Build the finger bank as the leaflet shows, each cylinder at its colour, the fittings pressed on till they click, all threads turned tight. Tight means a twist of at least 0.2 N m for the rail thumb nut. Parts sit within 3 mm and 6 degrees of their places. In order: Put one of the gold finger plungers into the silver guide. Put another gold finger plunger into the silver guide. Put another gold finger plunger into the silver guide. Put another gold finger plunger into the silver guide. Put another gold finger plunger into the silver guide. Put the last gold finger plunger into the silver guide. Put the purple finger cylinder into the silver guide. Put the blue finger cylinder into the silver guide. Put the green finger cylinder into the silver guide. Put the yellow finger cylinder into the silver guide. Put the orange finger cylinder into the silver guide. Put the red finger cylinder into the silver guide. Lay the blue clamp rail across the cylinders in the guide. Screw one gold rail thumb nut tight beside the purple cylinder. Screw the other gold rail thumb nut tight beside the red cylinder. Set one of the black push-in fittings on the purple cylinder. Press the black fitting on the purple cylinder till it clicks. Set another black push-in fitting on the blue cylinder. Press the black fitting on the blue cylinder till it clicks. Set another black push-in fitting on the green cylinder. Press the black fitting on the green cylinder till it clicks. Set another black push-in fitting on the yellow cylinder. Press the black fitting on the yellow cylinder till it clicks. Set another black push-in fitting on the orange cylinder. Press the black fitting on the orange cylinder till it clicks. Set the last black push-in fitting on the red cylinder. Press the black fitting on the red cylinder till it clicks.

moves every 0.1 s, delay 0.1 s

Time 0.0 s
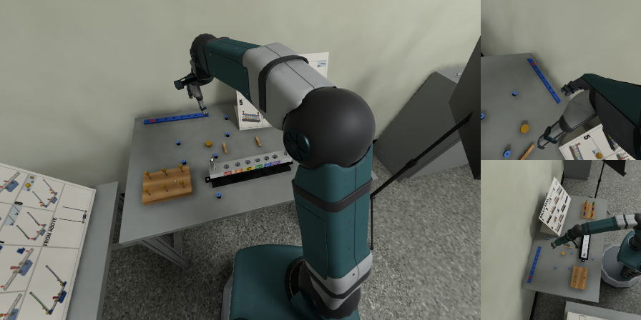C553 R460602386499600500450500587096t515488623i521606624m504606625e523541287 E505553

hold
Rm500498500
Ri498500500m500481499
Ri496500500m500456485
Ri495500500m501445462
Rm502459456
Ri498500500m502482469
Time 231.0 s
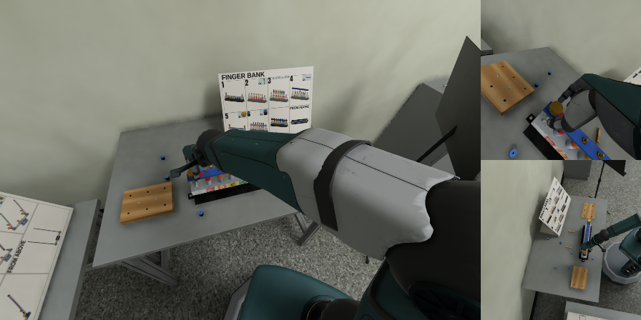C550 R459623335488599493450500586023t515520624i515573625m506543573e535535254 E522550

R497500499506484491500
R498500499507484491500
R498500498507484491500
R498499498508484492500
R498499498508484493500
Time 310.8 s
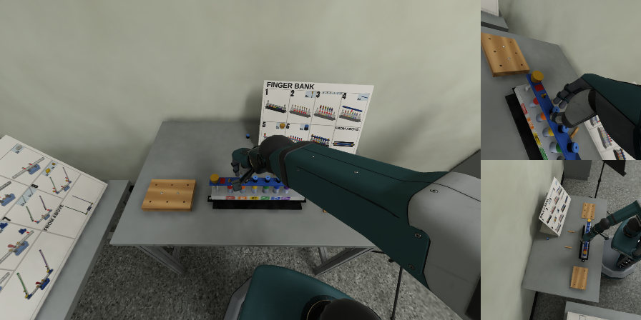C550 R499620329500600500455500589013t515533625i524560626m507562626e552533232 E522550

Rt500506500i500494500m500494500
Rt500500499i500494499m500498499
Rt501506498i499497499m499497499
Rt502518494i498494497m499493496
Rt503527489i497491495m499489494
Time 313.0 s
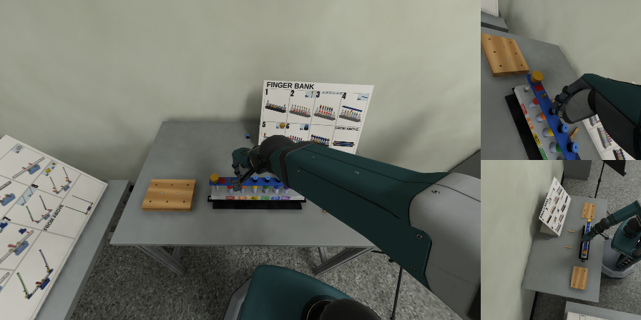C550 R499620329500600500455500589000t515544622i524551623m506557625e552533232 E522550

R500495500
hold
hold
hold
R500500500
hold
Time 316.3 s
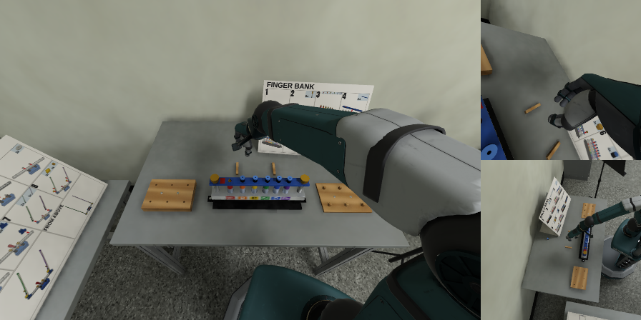C550 R502620362505600502460500592028t515526624i524568625m506569625e542535258 E522550

R506515551502501498500
R506515551502501498500
R506516550502500498500
R505517550502500498500
R505519549502500498500
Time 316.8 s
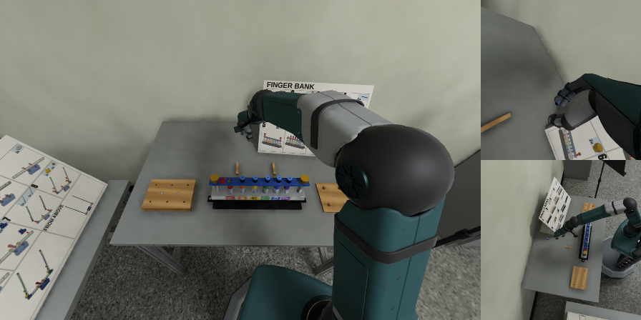C550 R504628388509600503461500592028t515526624i524568625m506569625e537545281 E522550

R505521548502500498500
R505523547502499498500
R505524543502499498500
R503525530
R502523517
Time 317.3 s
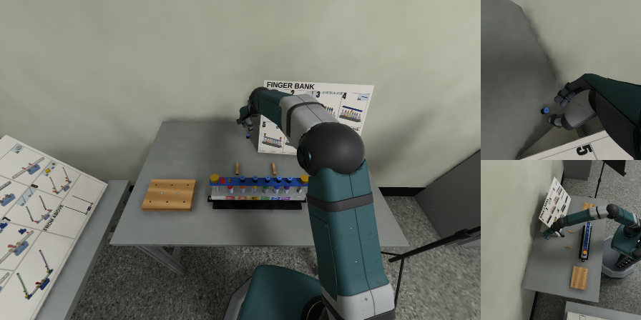C550 R506641410513599504460501592028t515526624i524568625m506569625e534562300 E522550

R501513507
R501505502501500500500
hold
hold
R500510500
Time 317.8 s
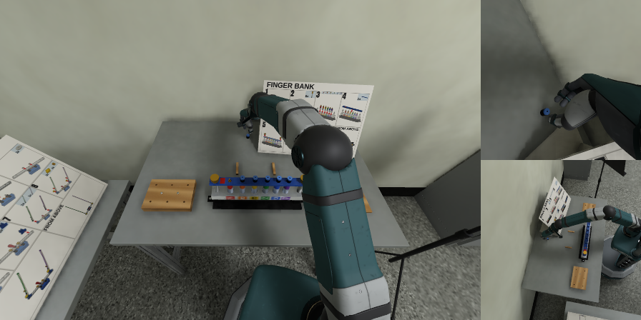C550 R507644412513599506460500592028t515526624i524568625m506569625e534564303 E522550

R500520500
R500523500
R500518500
R500510500
hold
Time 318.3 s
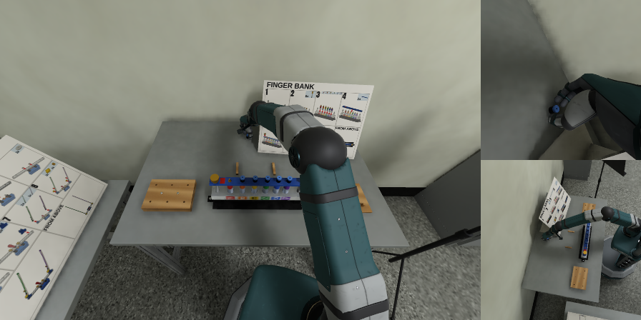C550 R507653413513599506460500592028t515526624i524568625m506569625e533567305 E522550

hold
hold
Rt500506500i500495500m500496500
hold
Rt500506500i500495500m500496500
Rt500505500i500494500m500495500
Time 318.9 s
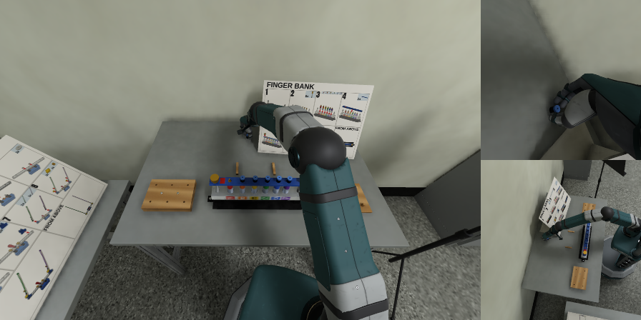C550 R507653413513599506460500592018t515531625i524564625m506565625e533567305 E522550

Rt500505500i500495500
Rt500505500i500494500m500495500
Rt500505500i500494500m500495500
Rt500500499i500499499m500495500
Rt500502499i499498499m501500500
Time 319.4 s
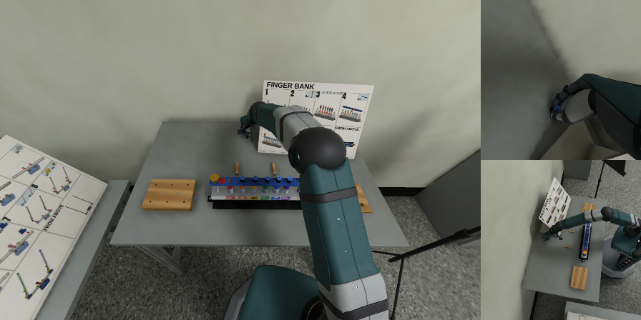C550 R507653413513599506460500592009t515534625i525558626m506558626e533567305 E522550

Rt501507498i499496499m500499499
Rt501512497i499494499m500498499
Rm499497498
Rt501509497m500496498
Ri498494498
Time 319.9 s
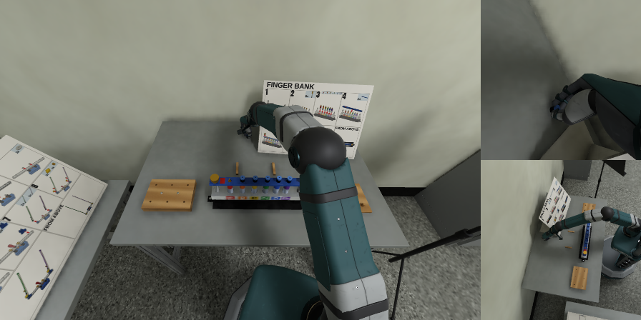C550 R507653413513599506460500592006t515537624i525557626m506559625e533567305 E522550

R500495499
R499486497
R497477488
R495472474500500501500
R493471463499499501500
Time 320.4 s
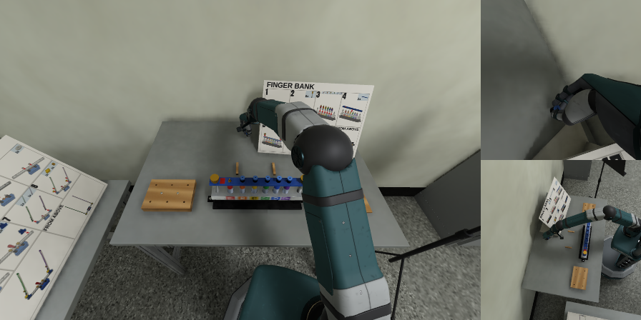C550 R506645407512599506460499592006t515536624i524557626m507559625e534560299 E522550

R491473457499499502500t502510497
R490477454t502511497i499493498m499495498
R490479453498499502500t502512496i499493497
R490480452498499502500
R489481452498499502500m500495498
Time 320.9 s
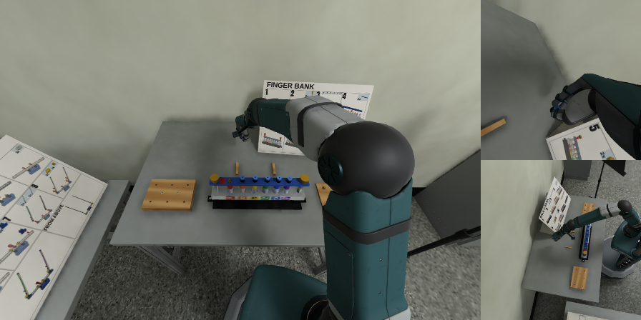C550 R501633383508600505459499591005t515537624i525557626m506559625e536544279 E522550

R489481451498498502500t502511497
R489482452498498502500
R489482451498498502500
R488483451498497502500
R488483451498497502500
